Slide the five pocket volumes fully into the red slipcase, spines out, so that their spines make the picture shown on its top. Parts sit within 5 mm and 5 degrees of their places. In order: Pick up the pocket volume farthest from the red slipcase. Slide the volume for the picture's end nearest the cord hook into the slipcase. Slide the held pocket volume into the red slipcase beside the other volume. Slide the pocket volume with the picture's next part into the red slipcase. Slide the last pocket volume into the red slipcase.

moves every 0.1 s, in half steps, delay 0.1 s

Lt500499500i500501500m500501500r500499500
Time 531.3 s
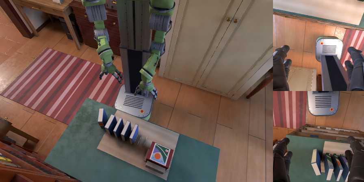C557 R454728423500600500597500475126t518426647i518574647m482574647r482426647e437692493 L515745400500600500403500525126t518574647i518426647m482426647r482574647e537703471

R499506496t500506500i500494500m500494500r500506500 L506486472489494496500t500494500i500506500m500506500r500494500
R495514487500496500500t500512500i500489500m500489500r500511500 L513466428469484490500t500488500i500512500m500512500r500488500
R493522479t500511500i500489500m500489500r500511500 L518452394456478485500t500489500i500511500m500511500r500488500
R493522475500496502500t500509499i500490499m500490499r500510499 L520450383451476482500t500491500i500511500m500511500r500489500
R493524477500496502500t500506500i500489500m500489500r500511500 L520448383451476482500t500494500i500511500m500511500r500489500
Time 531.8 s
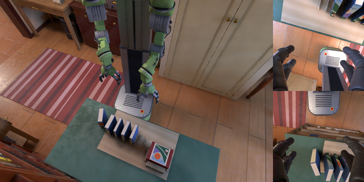C557 R453732420500600501597501478106t518439647i518561647m482561647r482439647e437695490 L519737380511596475401514510105t518561647i518440647m482440647r482560647e534706463

R493522477500494500500t500505500i500489500m500489500r500511500 L519444388450476484500t500495500i500511500m500511500r500489500
R493520477500494500500t500505500i500488500m500488500r500512500 L518436394448476487500t500495500i500504500m500504500r500496500
R491518477500496500500t500507500i500489500m500489500r500511500 L517426400446478489500t500493500i500504500m500504500r500496500
R491520477500496502500t500508500i500489500m500489500r500511500 L517416408445480491500t500493500i500504500m500504500r500497500
R493520477500496502500t500508500i500488500m500488500r500512500 L517406417446482495500t500496501i500513500m500513500r500487500
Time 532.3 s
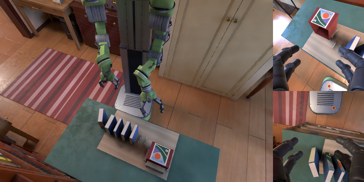C557 R451738413499600502598501482079t518449647i518544647m482544647r482456647e439698484 L525720352530575441405523481085t518551647i518450647m482450647r482550647e530710452

R493518477500496500500t500509500i500488500m500488500r500512500e502500483 L514400421444484496500t500502500i500501500m500501500r500498500
R493516477498496500500t500509500i500490500m500490500r500510500 L514398421444484496500t500500499i500501500m500501500r500499500
R491516475498496500500t500509500i500495500m500495500r500505500 L513398428444486498500t500498499i500496500m500496500r500504500
R491516475498496500500t500511500i500497500m500497500r500503500 L513392436443490500500
R491516475500496500500t500503500i500493499m500493499r500507499 L511386446441492501500
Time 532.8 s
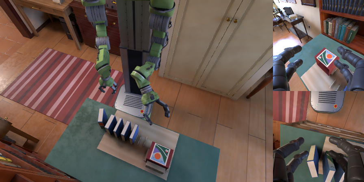C557 R449743406498600502599502486052t518464647i518532647m482532647r482468647e439700479 L529693331541540418409510460080t518549646i518453647m482453647r482547647e526711442

R493514475500496500500t500512497i500479494m500479494r500521494 L507382456441496501500
R492514473500496500500t500504500i500500499m500500499r500500499 L505378464441498501500
R490512473498496500500t500510498i500493498m500493498r500507498 L505376468441500501500
R490512473498496500500t500498501i500511503m500511503r500489503 L502374473441504501500
R490512473498496500500t500498501 L500374480441508501500
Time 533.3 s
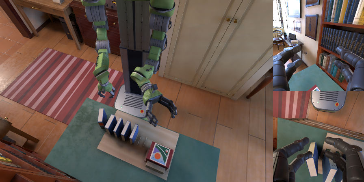C557 R446746399498600502599502489033t518474645i518522645m482522645r482478645e440701472 L531660320542496409410488459080t518548646i518452647m482452647r482547647e524710435

R490512472498496500500 L496372491438514499500
R490510473500496500500 L490372502438518497500
R490508473500496500500 L486376511440524495500
R488508474498496500500 L481380516443528492500
R488508472498496498500 L474388522444536488500
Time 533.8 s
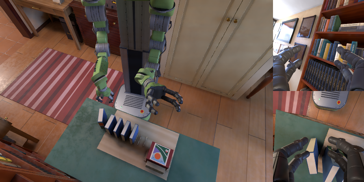C557 R444749391498600502600502493044t518470647i518530647m482530647r482470647e440702465 L527627320527449418405474485080t518548646i518452647m482452647r482547647e525710428

R488508472498496498500 L466398530447542483500
R488508472500496500500 L458418534456548477500
R488506474500496500500 L456438534465552471500
R488504474498496500500 L456466534478554464500
R488504474498496498500e499502486 L457498530493554459500e538450524
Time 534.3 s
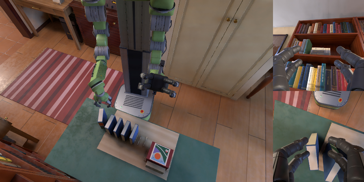C557 R441752383499600502600501497044t518470647i518530647m482530647r482470647e439702458 L516608327482423438405497531080t518548647i518452647m482452647r482548647e531705426

R486504474e496494472 L465536520513550454500e521476512
R485502470498498498500 L480570504529542453500
R483504469498496500500 L502596491542532456500
R485502470498496500500 L524606489549522463500
R486502472498496500500 L543608493552510468500
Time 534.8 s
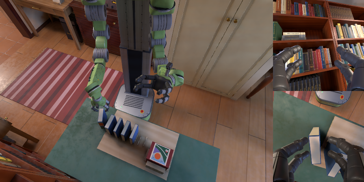C557 R437753375499600501600501500044t518470647i518530647m482530647r482470647e438700451 L512626328439454436424514563080t518548647i518452647m482452647r482548647e540700430

R484498475 L559606497552500474500
R484498475498496498500 L567602498552494476500
R484498473 L571602497553492478500
R488500480 L554576496539492483500
R494500491 L526538498521496491500
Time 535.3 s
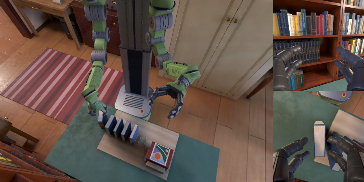C557 R434753368500600501600500502044t518470647i518530647m482530647r482470647e436698444 L528653326437497423423501563080t518548647i518452647m482452647r482548647e544697435

hold
R498498502
hold
hold
L497496505
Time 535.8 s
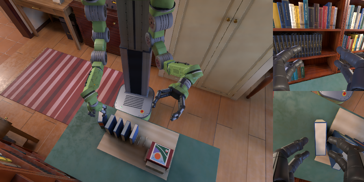C557 R433753367500600500600500502044t518470647i518530647m482530647r482470647e436698444 L529654326437500423423500563080t518548647i518452647m482452647r482548647e545697435

R499498504 L497496505
L497496505
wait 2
R499498504
hold
R503506514
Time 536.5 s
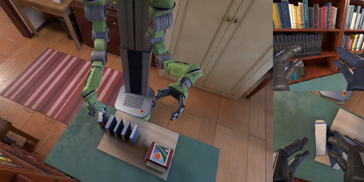C557 R433753368500600500600500502044t518470647i518530647m482530647r482470647e436698445 L528654327437500423423500563080t518548647i518452647m482452647r482548647e545697435

R509518525500502500500
R509532525
R503540514
R499544504
R498546502 L498498502
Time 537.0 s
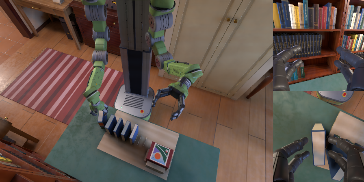C557 R435761371500600501600500501044t518470647i518530647m482530647r482470647e437703448 L528654327437500423423500563080t518548647i518452647m482452647r482548647e545697435

R498532502500500500500
hold
hold
hold
Rt500505500i500495500m500495500r500505500
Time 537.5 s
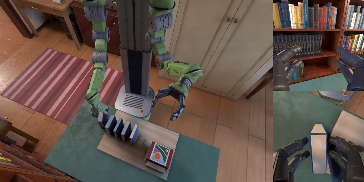C557 R435766372500600501600500501044t518470647i518530647m482530647r482470647e437704448 L528654327437500423423500563080t518548647i518452647m482452647r482548647e545697435

R500500502
Rt500505500i500495500m500495500r500505500
Rt500505500i500495500m500495500r500505500
R498498502t500505500i500495500m500495500r500505500
Rt500501500i500495500m500495500r500505500
Rt500509497i500487496m500487496r500512496
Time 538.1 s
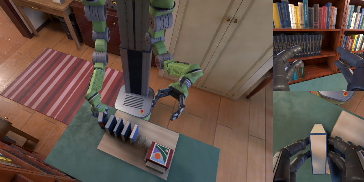C557 R435766371500600501600500501031t518476647i518524647m482524647r482477647e437704448 L528654327437500423423500563080t518548646i518452647m482452647r482548647e545697435

Rt500520492i500472488m500472488r500527488
Rt500530486i500460478m500460478r500540478
Rt500529486i500460478m500460478r500540478
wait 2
R498492502
R498480502
R495464505
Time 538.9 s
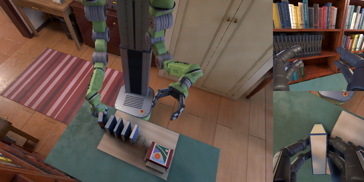C557 R435765372500600501600500501027t518479646i518522646m482522646r482479646e437704449 L528654327437500423423500563080t518548647i518452647m482452647r482548647e545697435

R485450518
R474438520498496500500
R466426505496486499500
R467416479492472500500
R472408447486460501500
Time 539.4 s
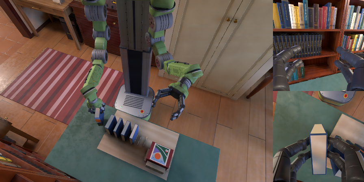C557 R429751373501600498600500508027t518479646i518522646m482522646r482479646e435699450 L528654327437500423423500563080t518548647i518452647m482452647r482548647e545697435

R480400427482452502500
R493396422480448502500
R506394425480446502500
R520394430479448505500
R532390438479450505500
